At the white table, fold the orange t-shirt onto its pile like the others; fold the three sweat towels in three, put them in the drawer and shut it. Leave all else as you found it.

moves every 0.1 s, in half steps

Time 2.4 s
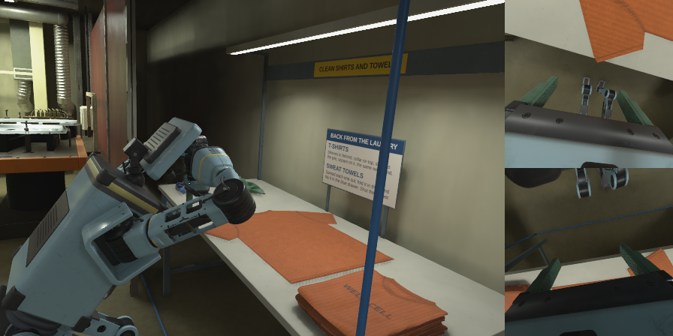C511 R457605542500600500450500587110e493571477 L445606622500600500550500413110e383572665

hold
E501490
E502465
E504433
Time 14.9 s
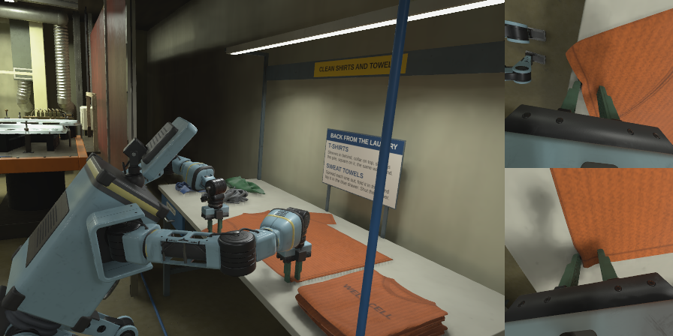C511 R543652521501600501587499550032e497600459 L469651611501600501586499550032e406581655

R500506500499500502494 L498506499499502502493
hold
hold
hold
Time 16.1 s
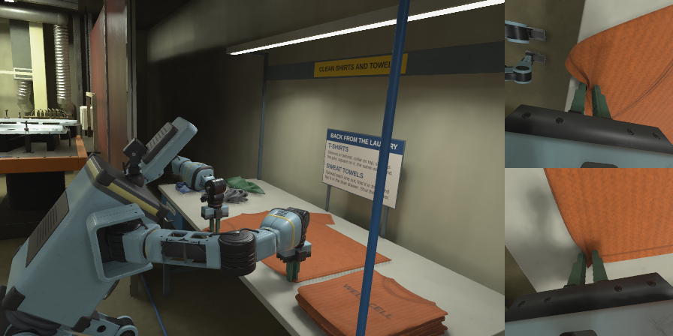C511 R543652521501600500587499550013e497599460 L469651611501600500587499550013e405581655

R500506500499500502495 L500508500499500504495
hold
hold
hold
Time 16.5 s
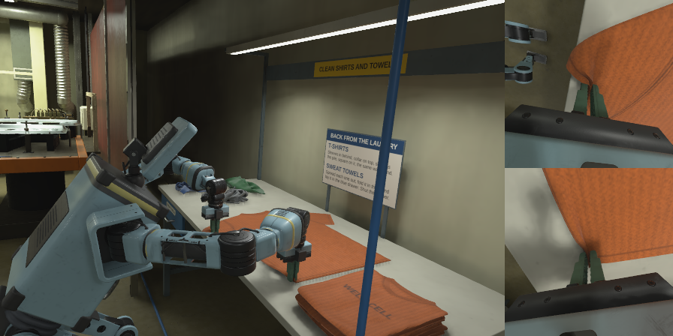C511 R543652521500600500587499550007e497599460 L469651611500600500587500550007e406581655

L498508499500500500495
hold
hold
hold
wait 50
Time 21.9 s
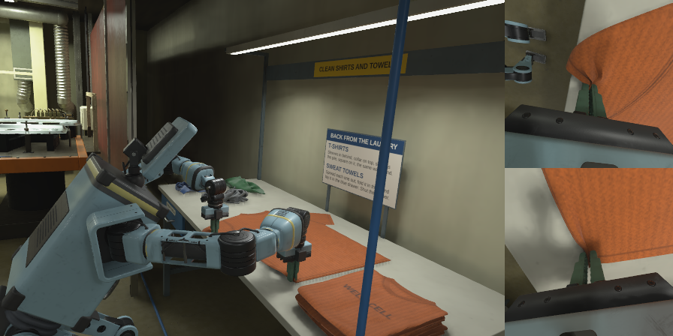C511 R543652521500600500587500550007e497599460 L469651611501600500587499550003e405581655

R493494496 L492496497
R486484491e496486488 L486482493
R481476487500500500495 L480472489
R476474483 L477472488
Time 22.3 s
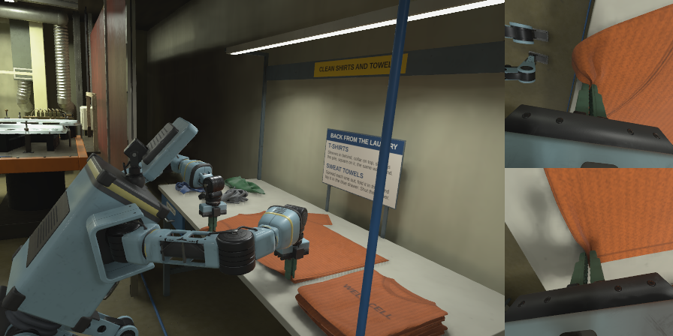C511 R540648519500600500587500550006e496598457 L465647609501600500587499550003e404579655

R472480482 L474476485
R470486481 L470482481
R463490479 L465486479e487480500
R460492476 L459488478499500502500
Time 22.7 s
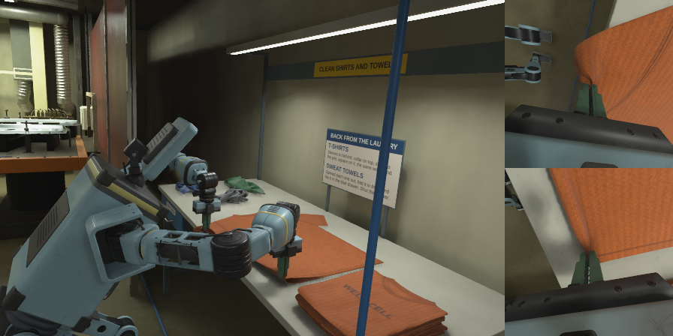C511 R533645515500600500587500550004e493597451 L459643606501600500587499550003e401576656

R456494474 L454490474
R455496472 L453492471e489500509
R455496472 L455492472e492512512
R456494474 L454492474
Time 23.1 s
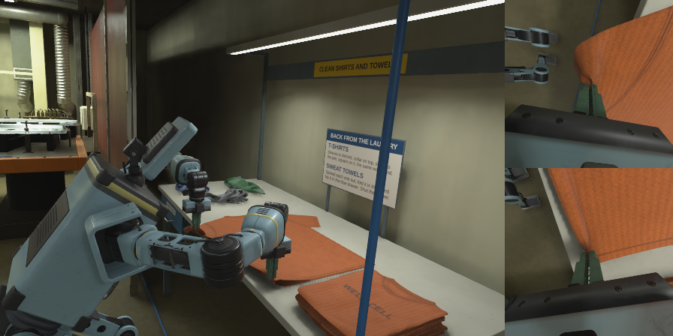C511 R523644509500600500587500550004e489597442 L449641600500600500587500550003e398575658

R458496475 L456492474
R458494475 L456492474e494502504
R460496476 L459494478e497512508
R462496476 L461494478e499508504
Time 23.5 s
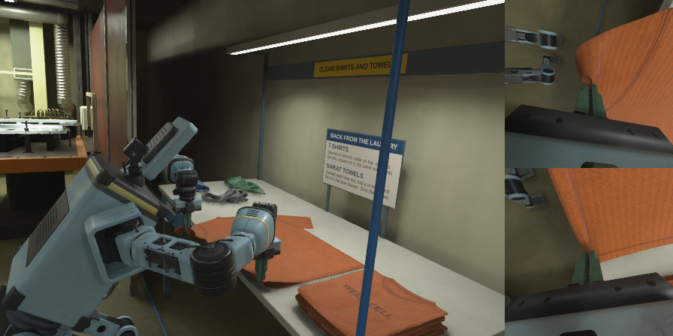C511 R514643504500600500587500550004e484598435 L439640595500600500587500550003e397576659

R463498479 L463494479
R467498480 L465494479
R470498481 L469494481
R475498485 L475498485
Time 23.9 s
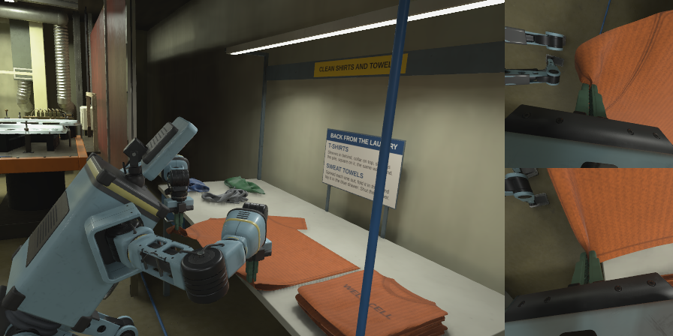C511 R507643500500600500586500550004e480600430 L432638590500600500587500550003e396575659

R484498490 L486498491
L495500496
hold
L500500500
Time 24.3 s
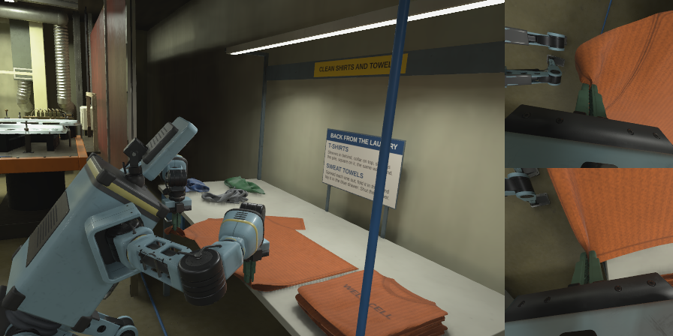C511 R506643499500600500587500550004e479600428 L431638590500600500587500550003e396574659

hold
hold
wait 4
R503496503 L507488504e501508503
R505492504 L516478508e502514507
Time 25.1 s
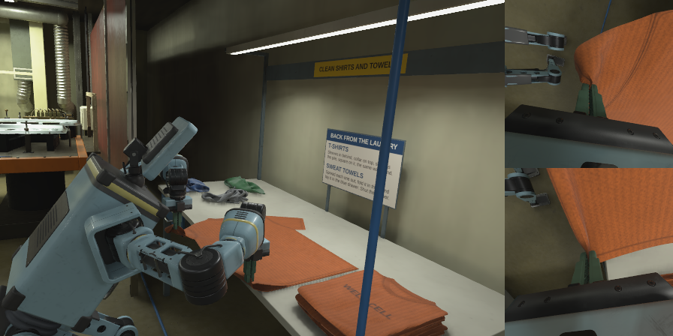C511 R506642499500600500587500550004e479600429 L432636590500600500587500550003e396575659

R509490505 L521472512e503512503
R509490503 L523470512e500500500
R511490504 L526468515
R513490506 L528468516503500499500
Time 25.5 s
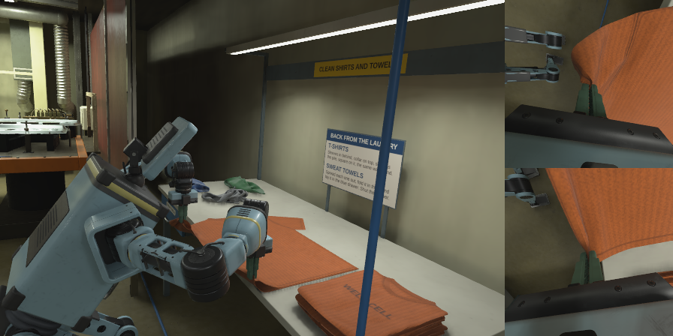C511 R508640500500600500587500550004e480599430 L437630593500600500587501550003e396575659

R514490509 L532468517
R516490510 L536468519
R516492508499500502500 L540470520
R516492510497500503500 L541470522
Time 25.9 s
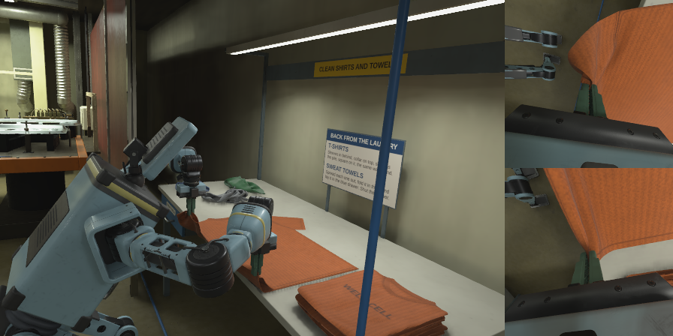C511 R512638502499600500587501550004e482598433 L445623597500600500587500550003e397574658

R518492510496500505500 L545468524
R521492512496500505500 L548468527
R523494512496500505500e515486524 L552476526e513492487
R521496512496500505500 L552486526
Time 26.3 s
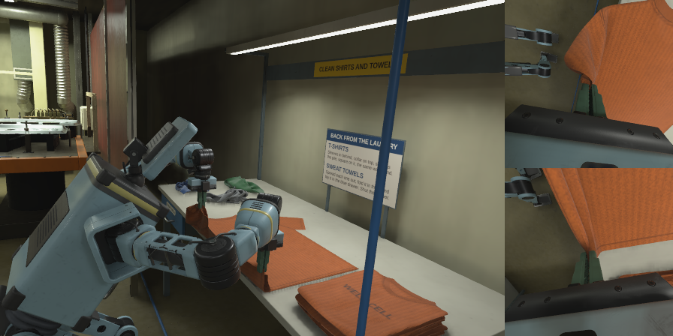C511 R516636505495600497586506550004e486596438 L456617602500600500587500550003e399573656

R521498512496500507500 L552492528499498502500
R521502512494500511500 L552498528496498505500
R521502512494500511500 L554500529495500509500
R520504511494500511500 L554502529495500509500e527498476
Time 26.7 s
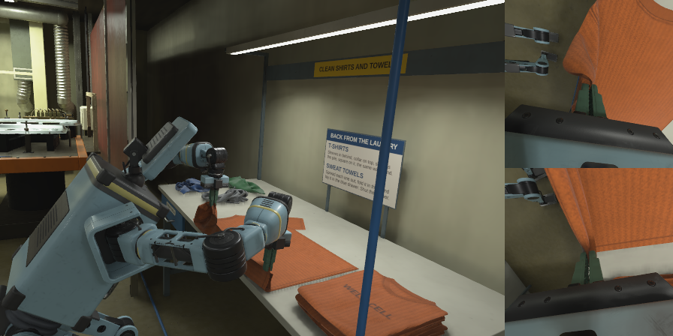C511 R521636507488599493586514549004e490594444 L467617608494600497586506550003e405575653

R520504511494500511500 L552502528496500507500
R518504510492500510500 L548500525498500506500
R516504510492500510500 L545504524497500509500
R516506510494500511500 L541508522494500511500
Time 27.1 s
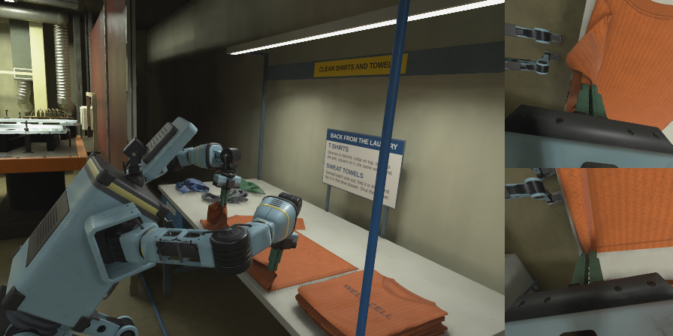C511 R525637509480597488584523548004e493594452 L477617614488599493586514550003e411576647

R514508507494500511500e512492534 L537514521494500511500
R513508506492500510500e512492534 L534520518494500511500
R511506506492500510500e510492533 L530524517494500511500
R511508506494500511500e509492530 L528524516495500509500
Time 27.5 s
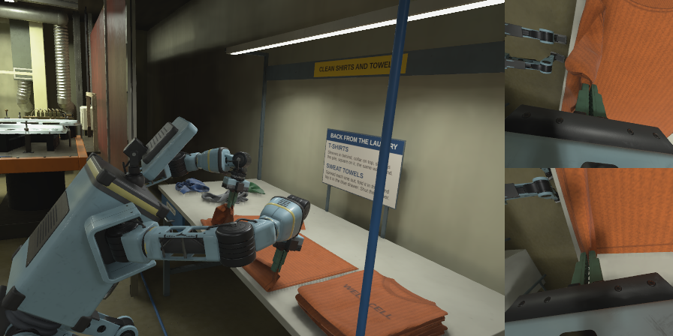C511 R527639511472595484582533547004e496593458 L484622618480597488584523549003e419581640

R509508505495500509500e504488525 L525524515496500507500
R507506504496500507500 L521520512496500507500
L513514506
R502502501499500502500 L506504502
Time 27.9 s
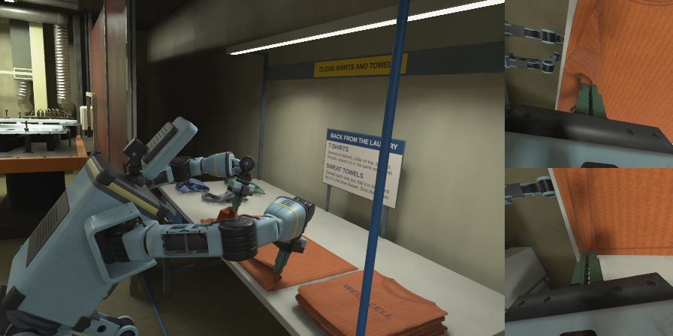C511 R529640511468593481581537546004e497591463 L488625620476596486583528548003e424584634

L500500500
hold
hold
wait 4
R497500501 L497500501 B501499500
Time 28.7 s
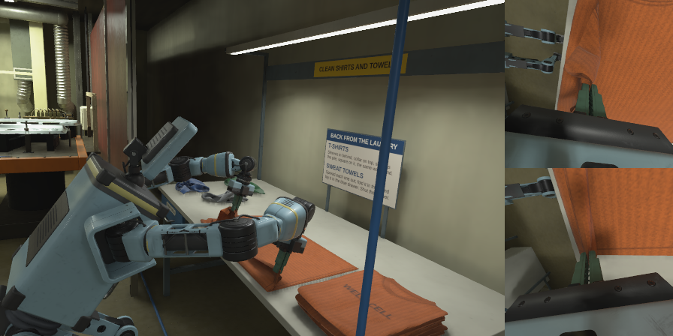C511 R529640511468593482581537546004e497592463 L488625620476596486583527548003e424584634

R495500502 L495500502 B502499499
R495500502 L493500502 B503498499
R494500504 L490500503 B503498498
R492500506499498502500 L488500504 B504497498
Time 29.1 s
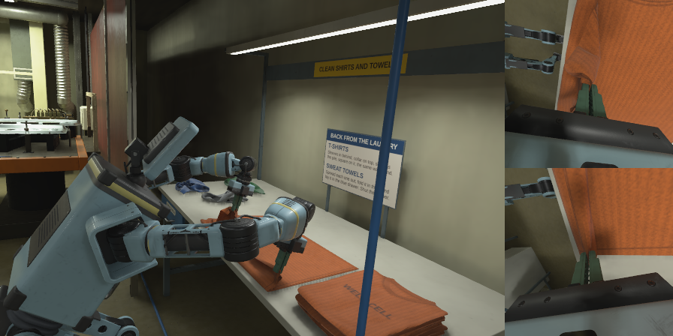C511 R529640511468593482581537546004e498591462 L488625620476596486583527548003e425584636

R487500506 L484500505499498502500 B505497497
R487500506500498500500 L482500504 B505496497
R487500508 L481500506 B506496497
R484500510 L479500506500498500500 B507495497
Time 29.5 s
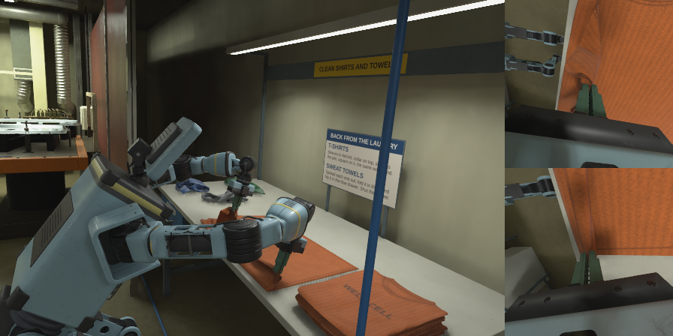C511 R529640511468593482580537546004e500591461 L488625619476596486583528548003e425584640

R482500509500498500500 L477500507 B508495496
R480500508 L474500508 B508495496
R480500510499498502500 L472500508500498500500 B509494496
R477500514 L470500509 B509493495
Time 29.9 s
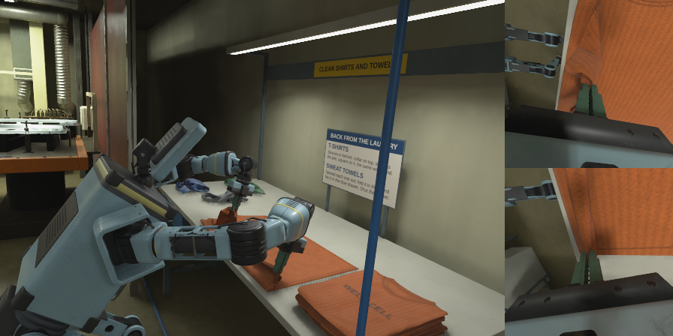C511 R529640511468593481580537546004e503591458 L488625620476596486583527548003e426583645

R477500514499498502500 L470500509 B510493495
R475500513500498500500 L467500511499498502500 B511493495
R474500515500498500500 L465500512 B511492494
R474500515 L465500512498498499500 B511492494
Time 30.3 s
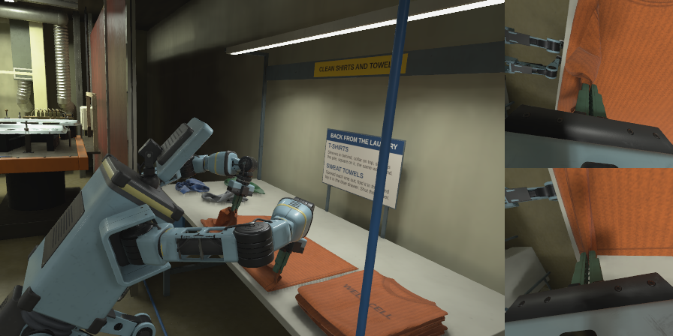C511 R529640511468593481580537546004e507591456 L488625620476596486583528548003e427583650

R473500515500498500500e499494502 L464498510500498500500 B512492494
R470500516500496500500e499488504 L461500512500496500500 B513491494
R470500516e501496504 L461502514 B513491493
R470500517e501498504 L459500513499498502500 B513491493
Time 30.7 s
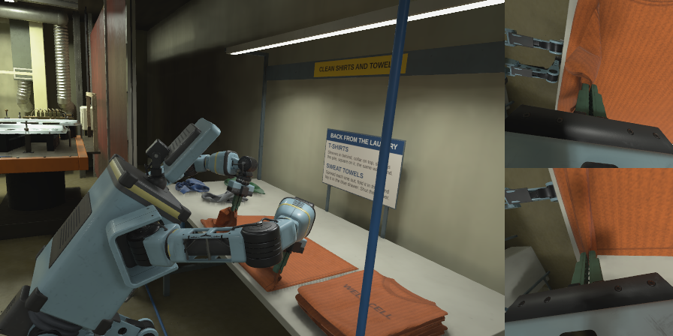C511 R529640511468593481580537547004e513590453 L488625620476596486583527548003e429583655

R469500516499498502500 L459498512499498502500 B513491493
R466498518500496500500 L457500513500496500500e458492526 B514490494
R468500518 L457500513e458496526 B514490493
R468500519502498501500 L457500514500498500500e460500525 B514490493
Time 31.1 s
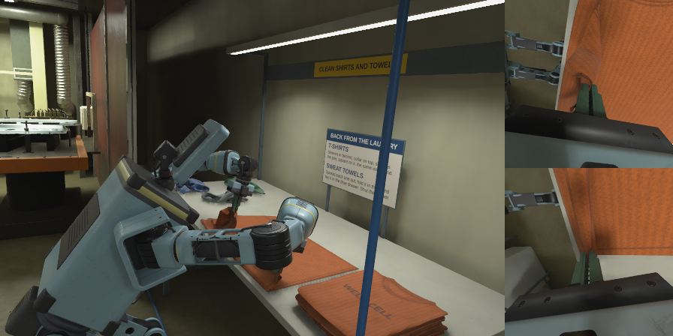C511 R529640511468593481581537546004e518589450 L488625620477596486583527548003e430582659

R466500518500496502500 L455500513500498502500 B514490493
R467500518500496502500 L455498514500496502500 B515490493
R467502519 L455500514 B515490492
R467500517500498500500 L457500515500498500500 B514491492
